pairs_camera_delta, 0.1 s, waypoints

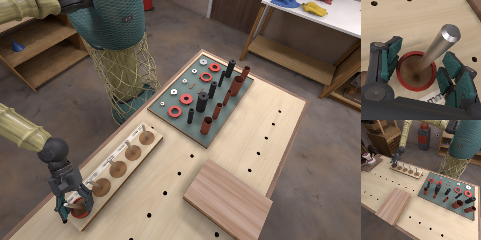R -370 320 635, 20 95 25, -95 25 -19, 70. Base. Camera 1697, 4 -51 -86

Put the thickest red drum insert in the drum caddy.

position x=+0 y=+5 z=+9 grip=-10 | base forward=+0 left=+0 turn_left=-0.1
